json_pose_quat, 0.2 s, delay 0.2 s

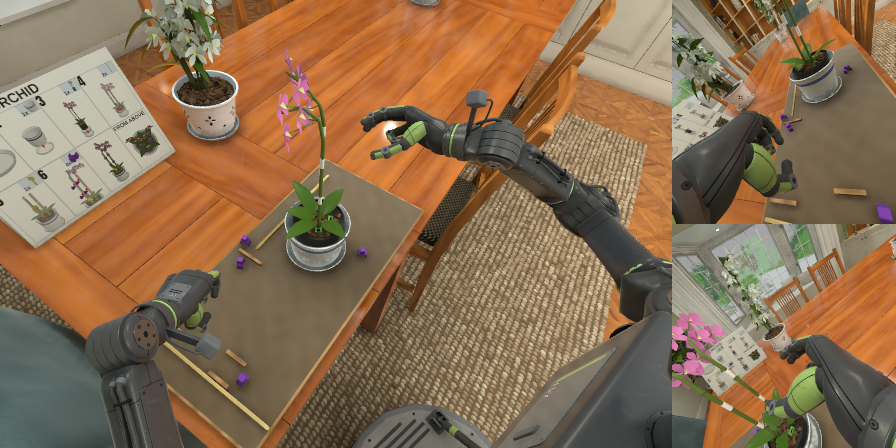R 582 -133 1096, 47 79 -40, 86 -51 1, 68, tips 15 5 125, 24 88 125, 6 88 125, -10 40 66, -21 39 60. L 560 251 898, 6 -20 -98, -64 74 -19, 15, tips 17 -25 107, 17 -66 107, 6 -44 74, -10 -40 66, -21 -39 60. Base. Camera 205 302 1573, 44 -42 -80, -62 -78 7
{"right": {"position": [0.582, -0.133, 1.096], "rotation": [0.269, -0.725, -0.415, -0.479], "gripper": 0.068, "thumb": [0.015, 0.005, 0.125], "index": [0.024, 0.088, 0.125], "middle": [0.006, 0.088, 0.125], "ring": [-0.010, 0.040, 0.066], "little": [-0.021, 0.039, 0.060]}, "left": {"position": [0.560, 0.251, 0.898], "rotation": [0.004, 0.343, -0.934, 0.104], "gripper": 0.015, "thumb": [0.017, -0.025, 0.107], "index": [0.017, -0.066, 0.107], "middle": [0.006, -0.044, 0.074], "ring": [-0.010, -0.040, 0.066], "little": [-0.021, -0.039, 0.060]}, "base": [0.000, 0.000, 0.000]}

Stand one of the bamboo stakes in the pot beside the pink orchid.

{"right": {"position": [0.582, -0.132, 1.096], "thumb": [0.015, 0.006, 0.124], "index": [0.023, 0.088, 0.125]}, "left": {"position": [0.528, 0.297, 0.839], "rotation": [-0.143, 0.225, -0.964, 0.016], "gripper": 0.003, "thumb": [0.017, -0.032, 0.104], "index": [0.019, -0.061, 0.106], "middle": [0.006, -0.044, 0.073], "ring": [-0.010, -0.040, 0.065], "little": [-0.021, -0.040, 0.058]}}
